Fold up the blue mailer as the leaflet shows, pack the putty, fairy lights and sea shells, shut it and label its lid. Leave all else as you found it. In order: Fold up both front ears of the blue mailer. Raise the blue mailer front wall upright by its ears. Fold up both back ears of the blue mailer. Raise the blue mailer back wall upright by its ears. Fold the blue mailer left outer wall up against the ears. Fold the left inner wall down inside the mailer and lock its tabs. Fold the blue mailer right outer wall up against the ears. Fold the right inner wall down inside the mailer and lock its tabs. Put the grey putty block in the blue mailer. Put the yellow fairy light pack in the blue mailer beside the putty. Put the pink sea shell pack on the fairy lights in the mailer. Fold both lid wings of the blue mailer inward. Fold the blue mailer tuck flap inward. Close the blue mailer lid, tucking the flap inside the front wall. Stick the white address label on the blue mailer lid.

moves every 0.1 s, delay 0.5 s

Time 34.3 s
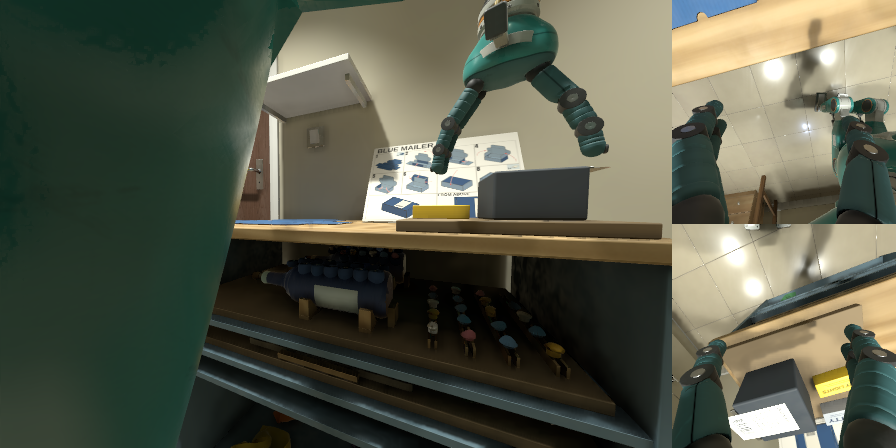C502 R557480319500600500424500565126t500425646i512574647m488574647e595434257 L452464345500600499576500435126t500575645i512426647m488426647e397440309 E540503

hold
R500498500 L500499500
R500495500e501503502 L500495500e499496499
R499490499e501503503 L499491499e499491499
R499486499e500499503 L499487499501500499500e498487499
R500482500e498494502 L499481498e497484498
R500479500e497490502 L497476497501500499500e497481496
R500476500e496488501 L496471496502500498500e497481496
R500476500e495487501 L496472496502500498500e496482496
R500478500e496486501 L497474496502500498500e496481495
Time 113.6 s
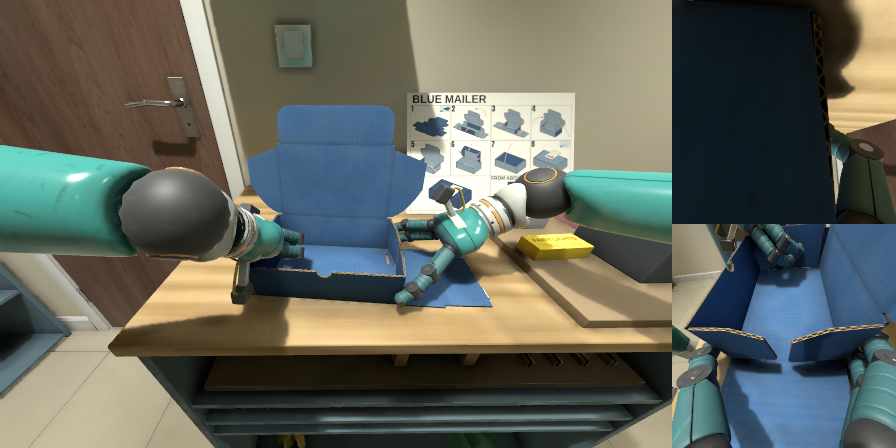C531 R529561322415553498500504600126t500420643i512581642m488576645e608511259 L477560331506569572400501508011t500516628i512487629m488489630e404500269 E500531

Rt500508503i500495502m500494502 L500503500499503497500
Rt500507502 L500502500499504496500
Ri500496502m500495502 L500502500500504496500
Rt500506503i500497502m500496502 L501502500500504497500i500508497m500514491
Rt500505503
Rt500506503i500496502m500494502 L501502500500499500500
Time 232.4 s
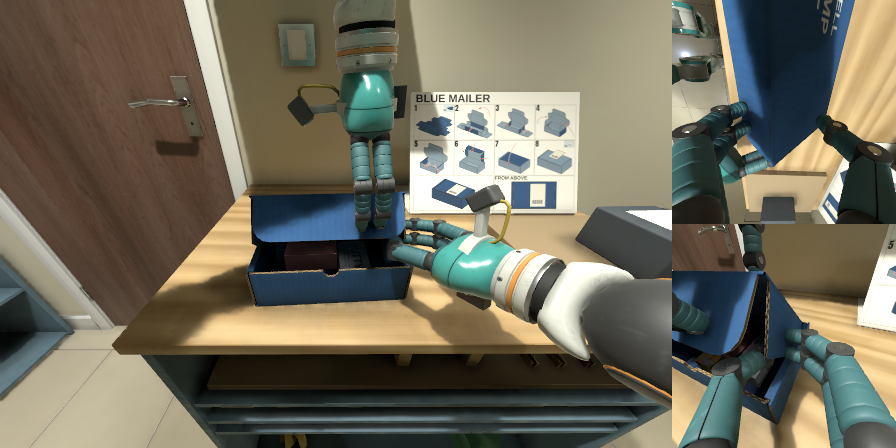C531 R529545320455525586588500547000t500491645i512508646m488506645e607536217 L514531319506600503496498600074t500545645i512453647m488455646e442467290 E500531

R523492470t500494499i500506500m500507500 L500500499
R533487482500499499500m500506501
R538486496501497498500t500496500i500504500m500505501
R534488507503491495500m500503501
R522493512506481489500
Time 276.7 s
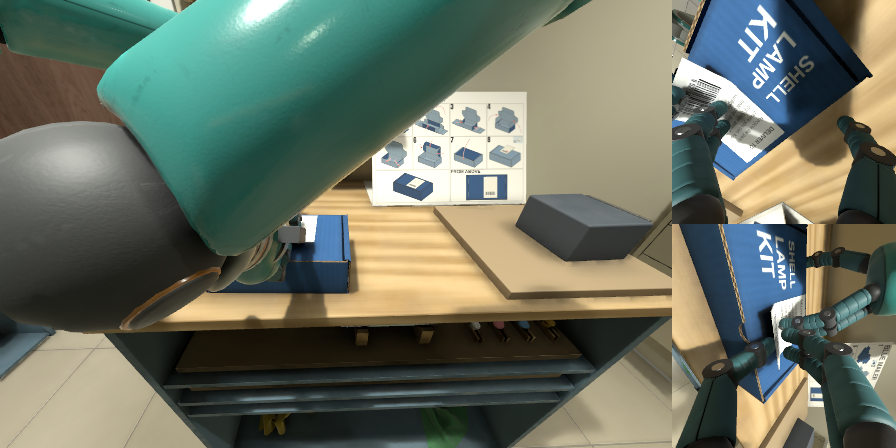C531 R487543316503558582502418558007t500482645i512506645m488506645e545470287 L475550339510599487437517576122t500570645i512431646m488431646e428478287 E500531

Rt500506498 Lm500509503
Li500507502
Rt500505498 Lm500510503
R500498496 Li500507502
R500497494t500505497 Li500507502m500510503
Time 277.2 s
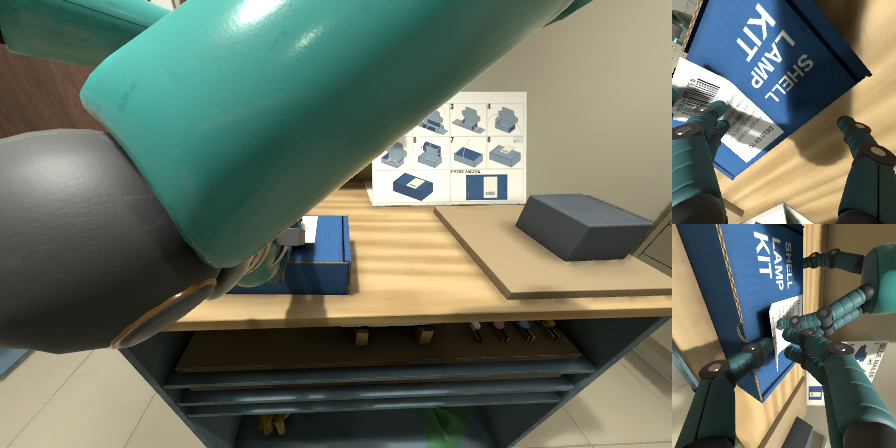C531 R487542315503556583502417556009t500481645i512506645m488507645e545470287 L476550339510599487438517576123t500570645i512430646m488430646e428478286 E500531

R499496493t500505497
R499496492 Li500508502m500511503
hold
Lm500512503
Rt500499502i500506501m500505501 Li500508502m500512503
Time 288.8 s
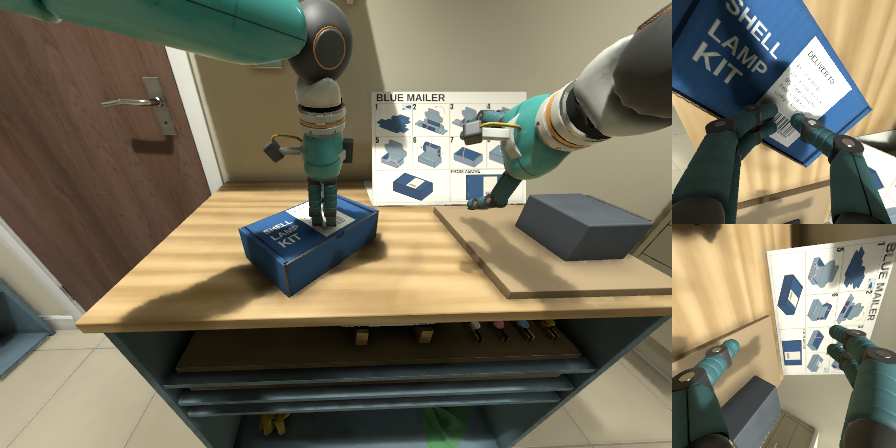C531 R562526340503556583502417556100t500440645i512557647m488557647e611444271 L500546337501598520506480598014t500516646i512485647m488485647e437473289 E500531

L506512504i500503498
L499512501i500502499
L499506501501500500500i500502499
L499499501
L497492503m500499500
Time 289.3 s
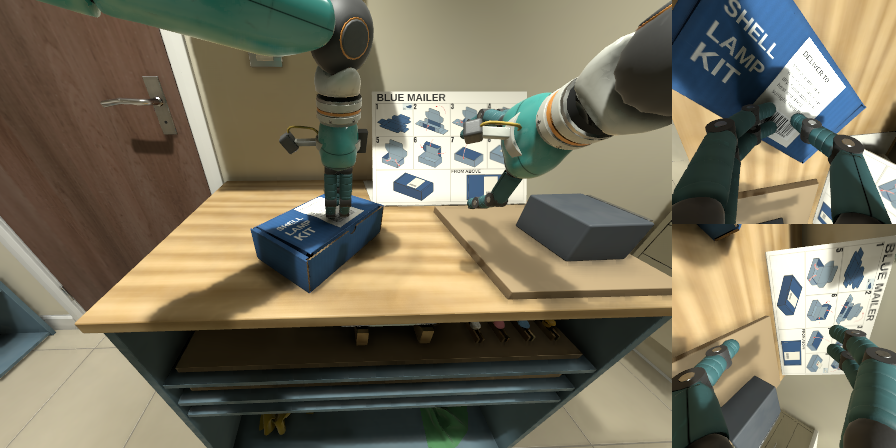C531 R562526340503556583502417556100t500440645i512557647m488557647e612443271 L506544342498598520495480598015t500516646i512484648m488485647e444473289 E500531

L487491512i500501500
L479496519
L484506515
L494511506
L500511500e502502499
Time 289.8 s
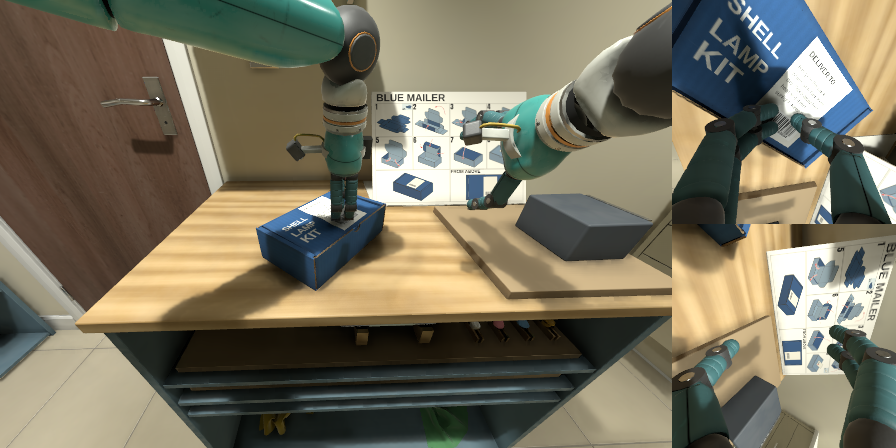C531 R562526340503556583502417556100t500440645i512557647m488557647e611444271 L507546342498598520494479598013t500516646i512486646m488486647e447475289 E500531

Li500502500
L500498500
L498491502
L487490513i500500501
L477496522
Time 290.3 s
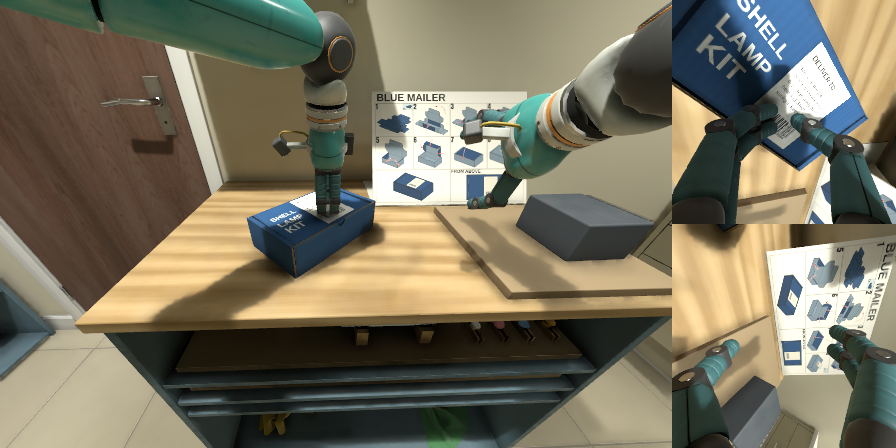C531 R562526340503556583502417556100t500440645i512557647m488557647e612444271 L500546348498598521494479598013t500516646i512486646m488486646e445475289 E500531

L483506516i500501500
L494512506i500502499
L500511500i500501499
hold
L500498500i500498501
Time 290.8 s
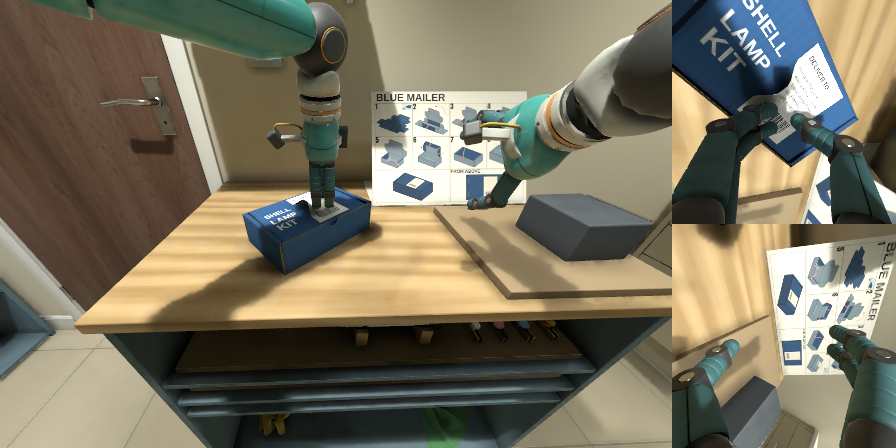C531 R562526340503556583502417556100t500440645i512557647m488557647e611444271 L497544351498598521494479598014t500516646i512485647m488486646e444473289 E500531

L498491499
L486490490
L475495482
L478506485
L492512494i500501499
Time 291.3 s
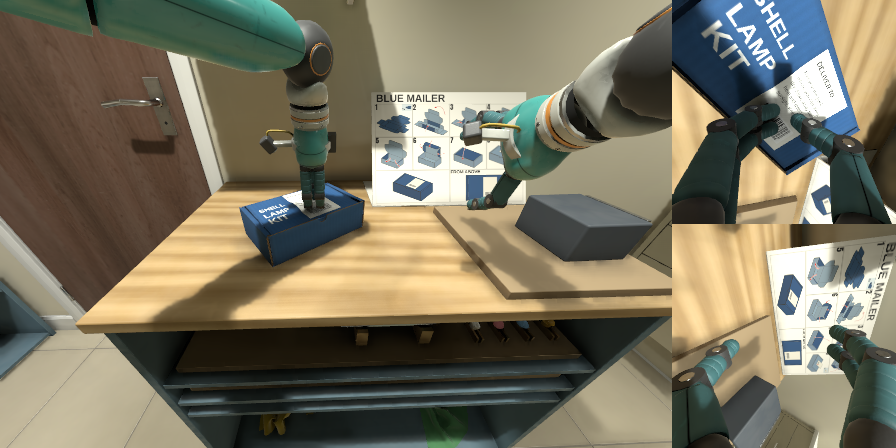C531 R562527340503556583502417556100t500440645i512557647m488557647e611444271 L494547354498598521494479598012t500516646i512488646m488487646e445475289 E500531

L500512499
hold
L500498501i500498501
L502491499m500499501
L512490489i500497501e501490501
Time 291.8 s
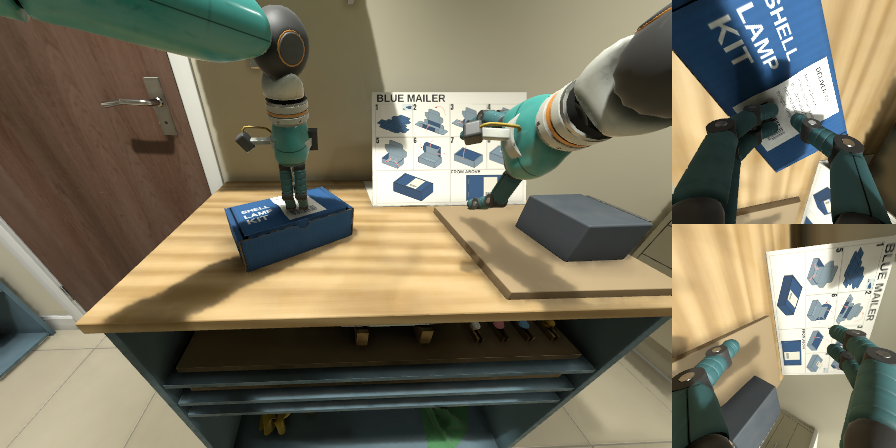C531 R562526340503556583501417556100t500440645i512557647m488557647e612444271 L486545349499598521494479597013t500516646i512486647m488486646e433473288 E500531

L522495480
L517505484
L506511494i500501499
L501511500i500501500
L500508501
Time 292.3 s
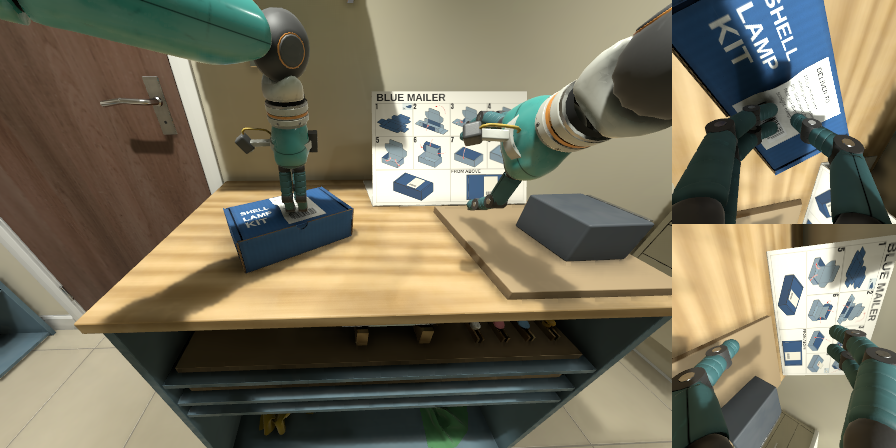C531 R562527340503556583501417556100t500440645i512557647m488557647e612444271 L487544348498598521494479598014t500516646i512485647m488485647e432474288 E500531

L500506501
Li500500501
Lm500498501
Lm500497501
L500505502500500501500i500499502
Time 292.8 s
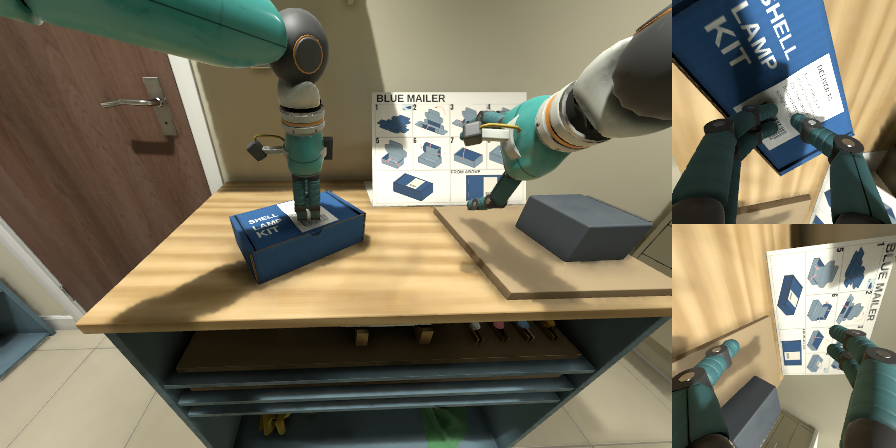C531 R562526340503556583501417556100t500440645i512557647m488557647e611444271 L492547343498598521494479598013t500516646i512485646m488486646e434473288 E500531

L501505502498500505500i500498502
L502504502496500510500m500496502
L502504501496500513500
L502504500496500513500m500495503
L502503500497500513500
L502503499498500512500i500500499m500493504
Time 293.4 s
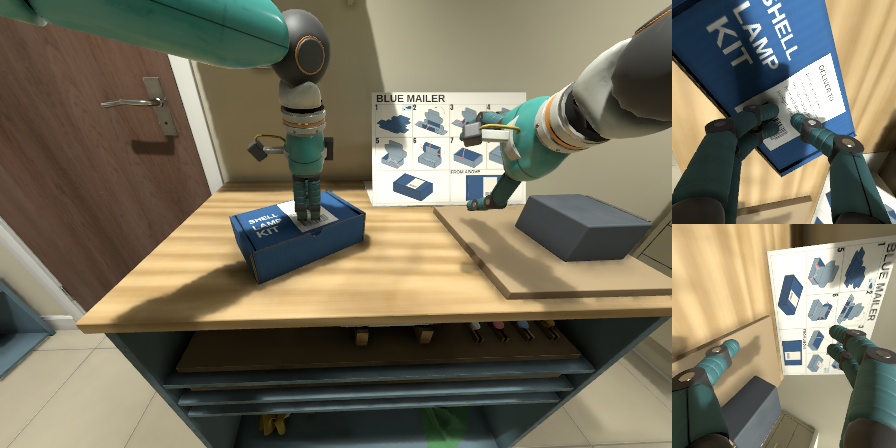C531 R562527340503556583501417556100t500440645i512557647m488557647e611444271 L492547343496598520494480598012t500516646i512487646m488488646e435474288 E500531

L501503499498500511500m500492504
L501503499498500510500i500501499m500490504
L501503498498500511500m500489504
L501504498499500510500m500488504
L500504499499500507500m500487504
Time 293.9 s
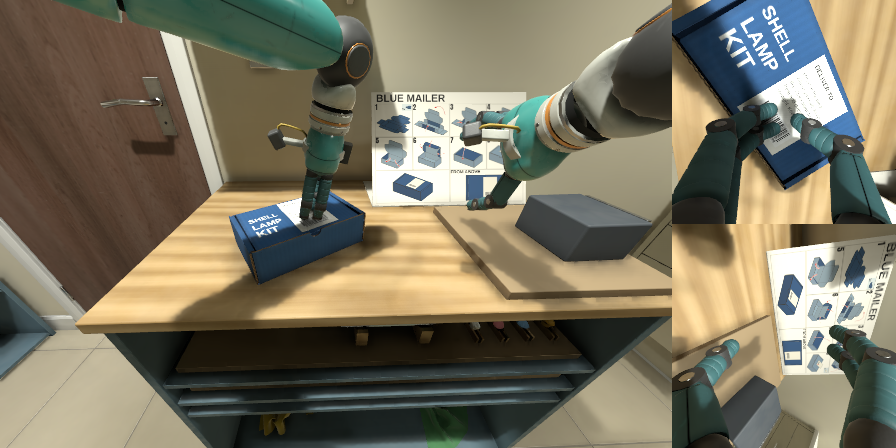C531 R562527340503556583502417556100t500440645i512557647m488557647e611444271 L493546343474596513498486599012t500516646i512485647m488489645e450473289 E500531

Lm500486505
Lm500485505
Lm500484505
L498503499m500483505
L499496499m500482505
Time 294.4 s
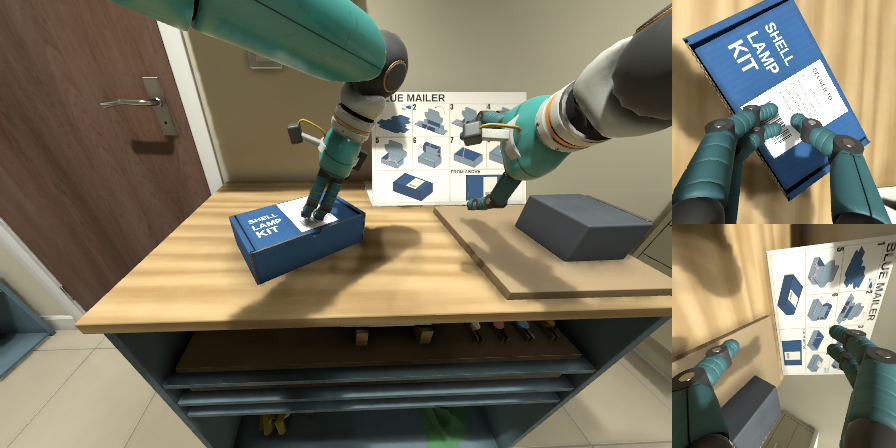C531 R562527340503556583502417556100t500440645i512557647m488557647e611444271 L494546342458590511500488599011t500516646i512485646m488490645e465474286 E500531

L499490499500501499500m500483505
L497491502501502494500
L495495506502503489500m500505499
L494500507502504486500m500511497
L495501506502504485500m500512497e461494505
L495500506502504485500e462496503
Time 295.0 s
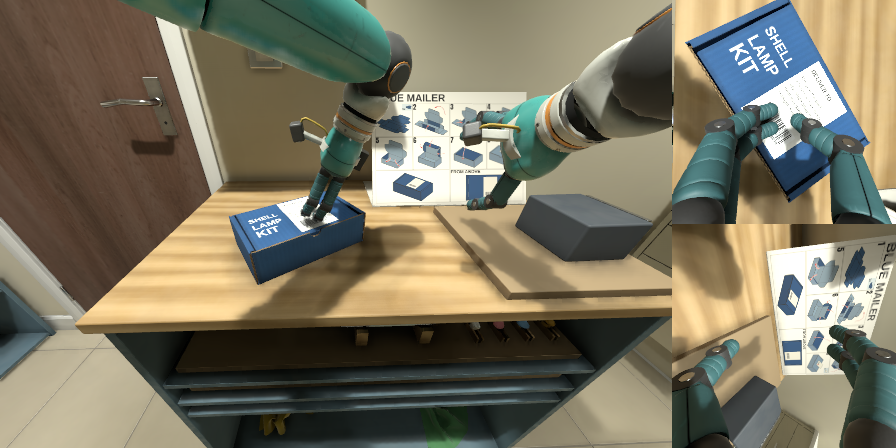C531 R562527340503556583502417556100t500440645i512557647m488557647e611444271 L494545342457590510501489599015t500516646i512485646m488483648e467474286 E500531

L495499507503505485500e464500500
L495500507503505485500
L495501506502504486500
L496504506501502492500
L498504507
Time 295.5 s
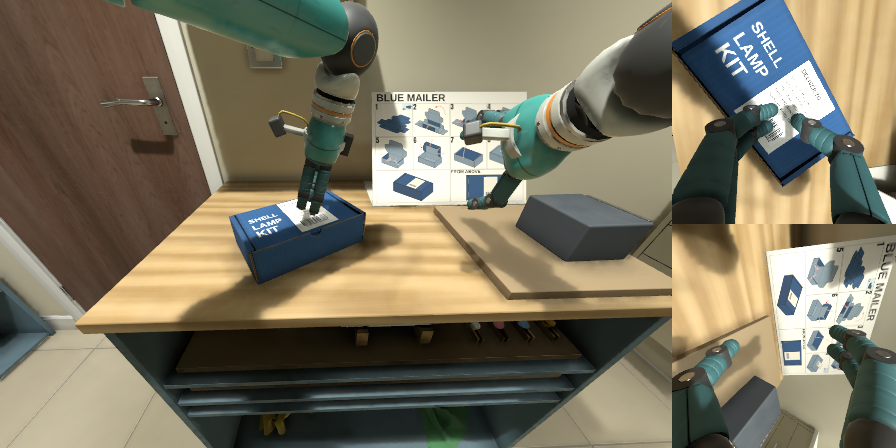C531 R562526340503556583501417556100t500440645i512557647m488557647e612444271 L492543345476596516504485599015t500516646i512485646m488482648e450470289 E500531

L499508504
L500512501
L500511500
L500507500
L499506500
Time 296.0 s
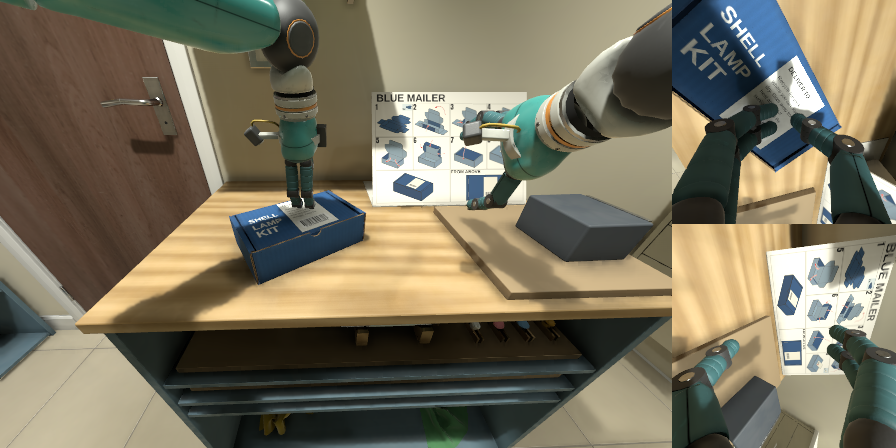C531 R562526340503556583501417556100t500440645i512557647m488557647e612444271 L490543348501598521506479598014t500516646i512486646m488485647e434472288 E500531

Li500499501
hold
Lm500498501
L499504501i500498502
L500497501
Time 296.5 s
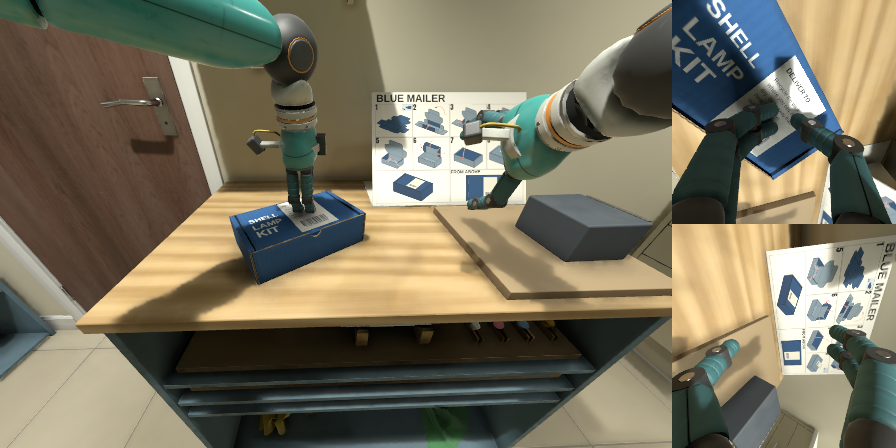C531 R562526340503556583502417556100t500440645i512557647m488557647e611444271 L490546349501598521506479598013t500516646i512486646m488486646e435474288 E500531

L500490502i500497502m500497501
L495490509m500499501
L490496514i500500499
L492506510m500501500
L497511504
L500510501
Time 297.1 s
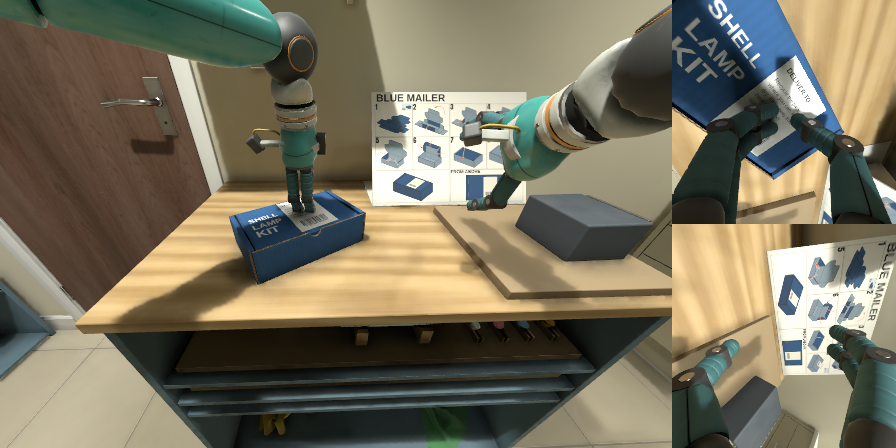C531 R562527340503556583501417556100t500440645i512557647m488557647e611444271 L490545349501598520506480598013t500516646i512486647m488486647e435474288 E500531

L500507500500501500500
L500507500
L500505500
L500498501i500498502m500498501
L499491502
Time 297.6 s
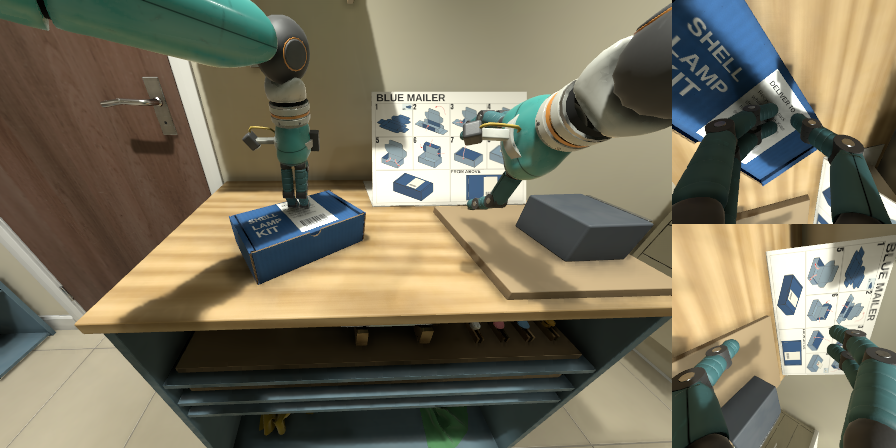C531 R562526340503556583502417556100t500440645i512557647m488557647e611444271 L487546354501598521506479598013t500516646i512486646m488486647e436474288 E500531

L494491508
L490496514
L493505511i500501500
L497510504
L499510500
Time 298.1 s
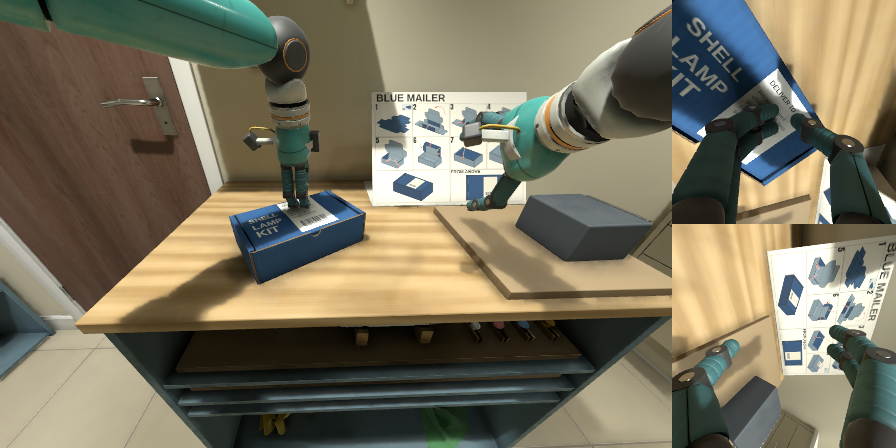C531 R562527340503556583501417556100t500440645i512557647m488557647e611444271 L487545354501598520507480598013t500516646i512486646m488486647e437475288 E500531

L500508500
L500508500i500499500
hold
hold
hold
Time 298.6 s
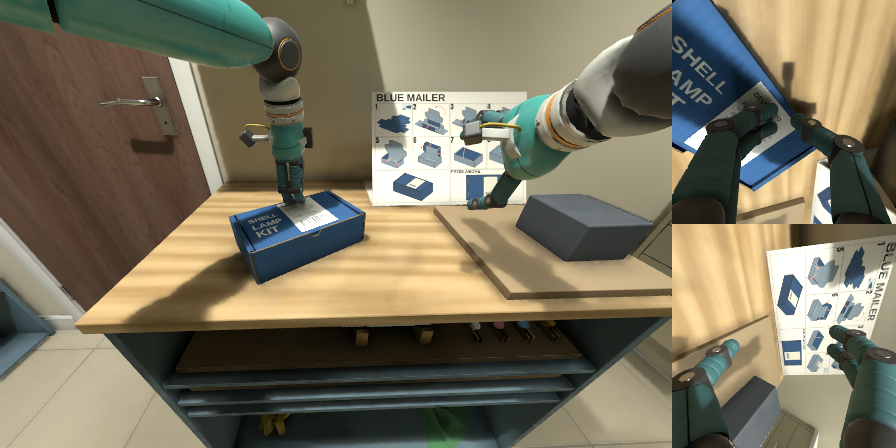C531 R562526340503556583502417556100t500440645i512557647m488557647e611444271 L485546358501598521507479598013t500516646i512486647m488486647e438475288 E500531

L499498502i500497502
L500490502500498500500m500497502e499491502
L501490499500493500500
L502494495501488500500m500499500
L502499493500485500500i500501500m500501500
L502500494500484500500m500501499
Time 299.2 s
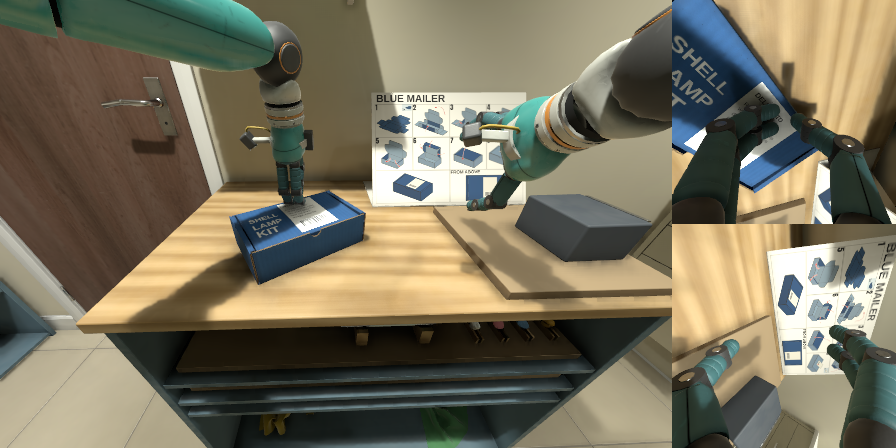C531 R562527340503556583502417556100t500440645i512557647m488557647e611444271 L485546358501598521507479598012t500516646i512487645m488487646e438476289 E500531

L503501494500484500500
L503501493500484500500
L503500493500485500500
L503500493500485500500
L503500493500484500500
